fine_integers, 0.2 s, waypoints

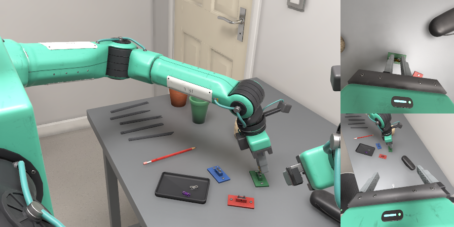R 530 -249 299, 50 57 -66, 87 -37 34, 110. L 697 35 46, 29 -13 -95, -41 -91 0, 20. Camera 115 -510 623, 42 76 -49, 88 -48 1
53046,-24947,29925,-21562,-16654,-12145,11000,69697,3485,4610,29669,-6420,4912,1963

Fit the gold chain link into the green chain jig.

53032,-24925,29934,-21566,-16664,-12161,11000,69623,3497,4308,29670,-6417,4911,0
